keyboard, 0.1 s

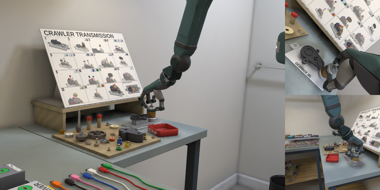R 50 284 1317, 2 100 9, -79 -4 61, 25, tips 17 19 107, 17 74 108, 6 44 64. Base. Camera 336, 1 17 99, 100 -5 0

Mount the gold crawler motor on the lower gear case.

> r5 x1 thumb -1 1 0
